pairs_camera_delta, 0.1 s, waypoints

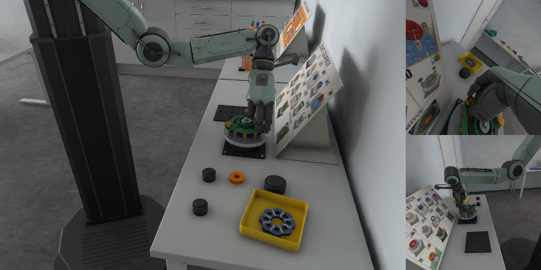R 187 -33 959, 1 84 54, -23 53 -82, 14, tips 11 40 147, 32 76 150, 7 70 148, -13 51 68. Base. Camera 603, -2 -84 -54

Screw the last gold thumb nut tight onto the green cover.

position x=+3 y=-1 z=+0 rotation rx=+0.3 ry=-0.1 rz=-0.3 grip=+1 thumb thumb_x=+2 thumb_y=+1 thumb_z=+0 index index_x=+0 index_y=+0 index_z=+0 middle middle_x=+0 middle_y=+1 middle_z=+0 ring ring_x=+0 ring_y=+0 ring_z=+0 | base forward=+0 left=+0 turn_left=+0.0
